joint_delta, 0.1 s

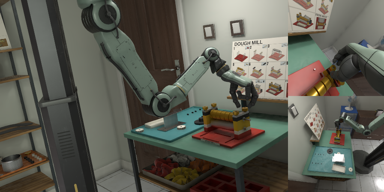R joints -20 20 101 -33 -99 50, 644 99 922, 1 0 -100, 75 -66 1, 31, tips 19 31 149, 31 81 150, 8 81 149, -13 48 80. Torso joints 665. Base. Camera -1 -1158 1300, 16 97 -20, 97 -19 -16

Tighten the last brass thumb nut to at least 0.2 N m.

R515487546539508413501t500499500i500500500m500500500r500500499
